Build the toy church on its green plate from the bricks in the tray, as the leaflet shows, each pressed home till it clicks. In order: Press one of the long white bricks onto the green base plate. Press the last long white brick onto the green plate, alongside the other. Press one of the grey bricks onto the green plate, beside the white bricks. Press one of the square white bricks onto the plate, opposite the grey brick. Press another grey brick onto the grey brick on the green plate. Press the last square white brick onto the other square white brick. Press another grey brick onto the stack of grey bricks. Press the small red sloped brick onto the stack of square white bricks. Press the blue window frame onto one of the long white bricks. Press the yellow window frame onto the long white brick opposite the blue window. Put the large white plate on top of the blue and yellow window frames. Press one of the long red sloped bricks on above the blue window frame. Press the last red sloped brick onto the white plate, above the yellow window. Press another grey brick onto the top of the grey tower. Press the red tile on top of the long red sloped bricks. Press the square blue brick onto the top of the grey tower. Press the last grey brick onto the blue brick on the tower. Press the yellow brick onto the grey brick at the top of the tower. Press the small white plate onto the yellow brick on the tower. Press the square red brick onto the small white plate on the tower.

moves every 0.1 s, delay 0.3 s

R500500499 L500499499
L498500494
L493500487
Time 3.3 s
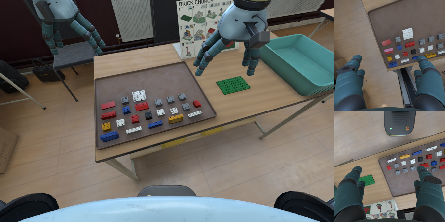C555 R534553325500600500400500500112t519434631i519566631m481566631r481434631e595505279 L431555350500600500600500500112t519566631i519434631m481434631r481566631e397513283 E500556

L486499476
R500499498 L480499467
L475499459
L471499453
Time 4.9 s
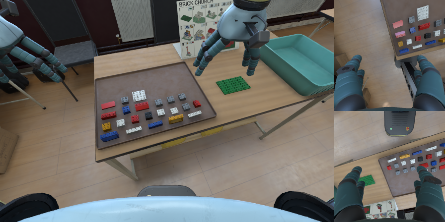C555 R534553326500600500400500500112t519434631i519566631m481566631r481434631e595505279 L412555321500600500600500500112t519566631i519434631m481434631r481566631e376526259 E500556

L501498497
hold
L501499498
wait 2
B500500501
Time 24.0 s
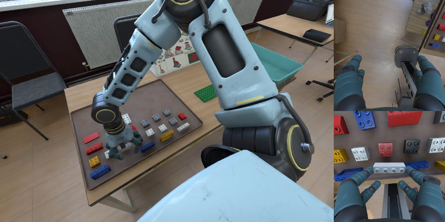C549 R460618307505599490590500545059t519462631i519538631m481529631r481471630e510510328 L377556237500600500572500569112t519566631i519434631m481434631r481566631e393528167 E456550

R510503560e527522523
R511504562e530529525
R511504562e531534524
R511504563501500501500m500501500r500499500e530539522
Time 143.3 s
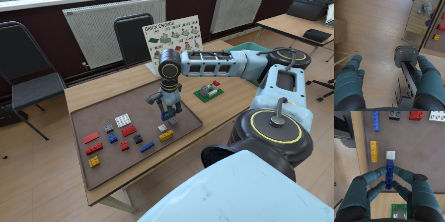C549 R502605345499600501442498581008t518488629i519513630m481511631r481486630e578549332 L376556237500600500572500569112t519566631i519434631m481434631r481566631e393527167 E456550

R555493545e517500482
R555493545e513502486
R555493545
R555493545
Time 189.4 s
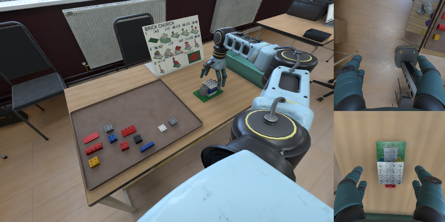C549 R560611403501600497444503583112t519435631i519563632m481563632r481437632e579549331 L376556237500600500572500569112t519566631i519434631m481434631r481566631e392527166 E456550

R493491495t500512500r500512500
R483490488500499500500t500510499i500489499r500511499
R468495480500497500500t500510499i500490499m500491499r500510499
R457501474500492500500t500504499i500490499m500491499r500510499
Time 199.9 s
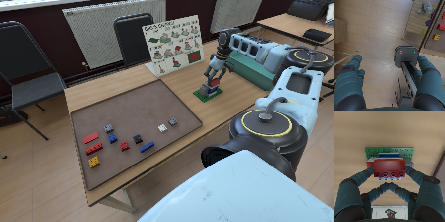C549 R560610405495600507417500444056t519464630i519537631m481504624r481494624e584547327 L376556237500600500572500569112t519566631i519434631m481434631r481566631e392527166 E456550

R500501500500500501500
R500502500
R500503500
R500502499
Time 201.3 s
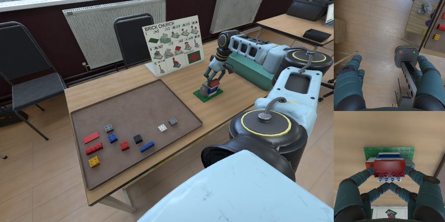C549 R560612405494600508417500444056t518464630i519537631m481504624r481494624e583548328 L376556237500600500572500569112t519566631i519434631m481434631r481566631e393527167 E456550

R500513499
R500514499
hold
hold
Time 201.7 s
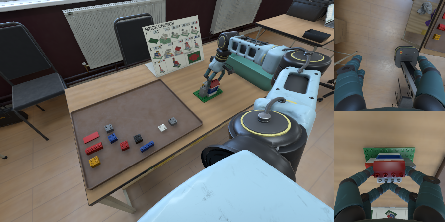C549 R560613406494600508417500444056t518464630i519536631m481504624r481494624e583548329 L376557237500600500572500569112t519566631i519434631m481434631r481566631e393527167 E456550

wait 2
R501509500t500521496i500469492m500490495r500510495
R501505500t500499500i500499500m500501500r500501500
R501503500t500498500i500502500m500502500r500498500
R501500500t500496500i500504500m500504500r500496500
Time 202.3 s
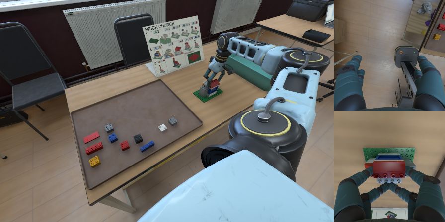C549 R560613406495600508417500444056t518464630i519536631m481505624r481494624e583548329 L376557237500600500572500569112t519566631i519434631m481434631r481566631e393527168 E456550

R501496499t500491500i500510500m500517503r500482503
Rt500486501i500515500m500532506r500469506
Rt500493501i500510500m500532506r500469506
Rt500501500i500502500m500524503r500478503
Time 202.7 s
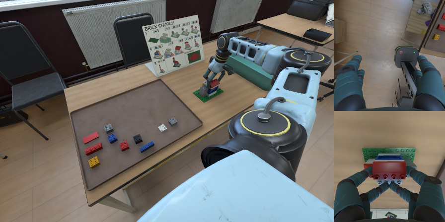C549 R560614405494600507417499444064t518460630i519540631m481508624r481491625e583548327 L376556237500600500572500569112t519566631i519434631m481434631r481566631e392527166 E456550

Rt500505500i500495500m500513501r500488501
Ri500495500r500494500
Rm500503500r500496500
Rm500502500
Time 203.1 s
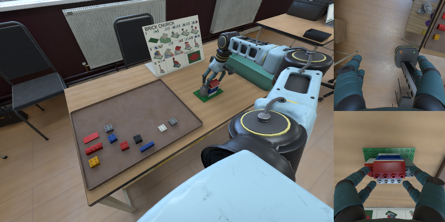C549 R560613405494600508417499444081t518452631i519550631m481541631r481460631e583548327 L376556237500600500572500569112t519566631i519434631m481434631r481566631e392527167 E456550

R499499498
hold
hold
hold
R500489499
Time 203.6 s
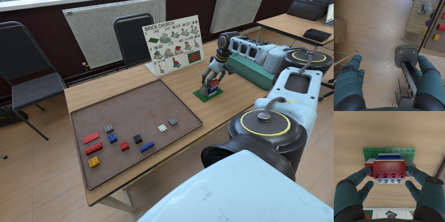C549 R560613405494600508417499444075t518454631i519546631m481545631r481455631e583548327 L376556237500600500572500569112t519566631i519434631m481434631r481566631e392527166 E456550

R498478498
R492465494
R483460488
R469466479
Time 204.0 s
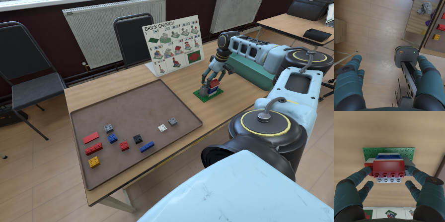C549 R560611405494600508417499444075t518454631i519546631m481545631r481455631e584547327 L376556237500600500572500569112t519566631i519434631m481434631r481566631e392527166 E456550

R456478471
R447492466499501500500
R443502464
R442507463
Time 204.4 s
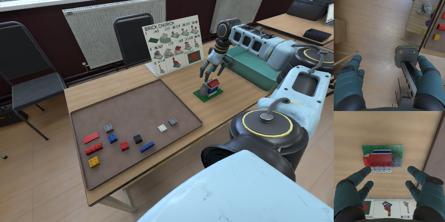C549 R553600401494599508417500444075t518454631i519546631m481545631r481455631e585546325 L376556237500600500572500569112t519566631i519434631m481434631r481566631e392527167 E456550

R441509462
R441510462
R441510462
R442510462499501501500
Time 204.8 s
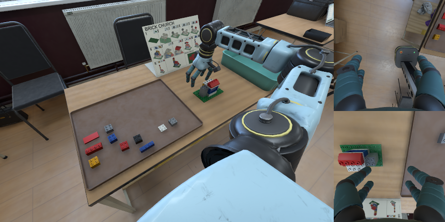C549 R534600389495600508416500445075t518454631i519546631m481545631r481455631e586545325 L376556237500600500572500569112t519566631i519434631m481434631r481566631e392527167 E456550

R442510462
R442510462
R442510462e467513522
R442510463500500500500
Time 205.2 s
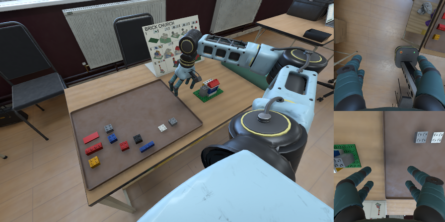C549 R514603377495600508416500446075t518454631i519546631m481545631r481455631e581548329 L376556237500600500572500569112t519566631i519434631m481434631r481566631e393527167 E456550

R442509463
R442509463500501500500
R443509463
R443510463
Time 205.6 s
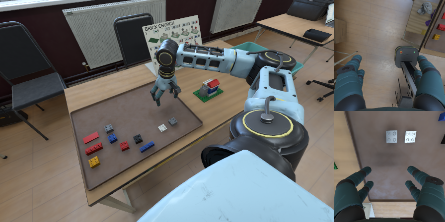C549 R493607364495600508416500446075t518454631i519546631m481545631r481455631e571552336 L376556237500600500572500569112t519566631i519434631m481434631r481566631e393527167 E456550

R443510463
R443510463500500501500
R443509463e443510503
R443509463500501501500
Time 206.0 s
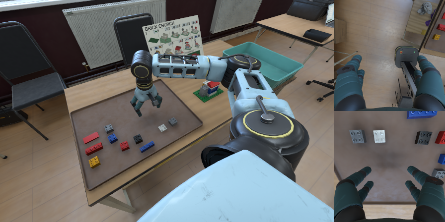C549 R474610352496600508415501447075t518454631i519546631m481545631r481455631e555558343 L377556237500600500572500569112t519566631i519434631m481434631r481566631e393527166 E456550

R443509463
R443509463
R443509464
R444509464
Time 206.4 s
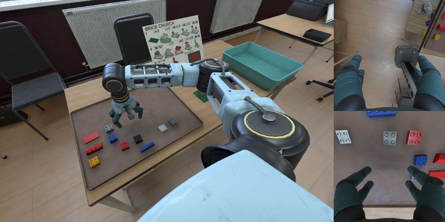C549 R454614340496600508415501448075t518454631i519546631m481545631r481455631e535563344 L377556237500600500572500569112t519566631i519434631m481434631r481566631e393527166 E456550

R447509466
R453508469
R460507474
R470507480
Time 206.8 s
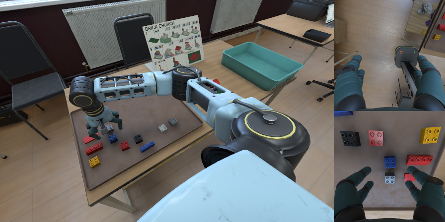C549 R432618327496600508414501448075t518454631i519546631m481545631r481455631e509566337 L377556237500600500572500569112t519566631i519434631m481434631r481566631e393527166 E456550

R479507487
R489505493
hold
R500500500500501501500
